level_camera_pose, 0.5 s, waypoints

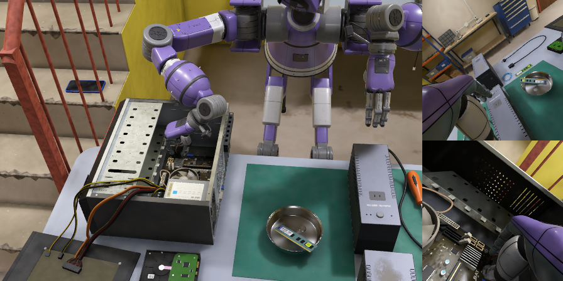R -188 1163 1146, -9 100 2, -98 -9 15, 10, tips 15 29 124, 15 65 125, 6 43 74, -10 40 67. L 346 885 1001, 0 100 0, 15 0 99, 96, tips 15 12 123, 21 -106 124, 4 -106 125, -13 -107 122. Camera 1194, -5 70 71, 100 7 0
R453791536491600502402491515010t500500500i500500500m500500500r500500500 L586721500500600500515500599096t500500500i500500500m500500500r500500500

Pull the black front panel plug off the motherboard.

R453791536491600502402491515002t500505500i500495500m500499500
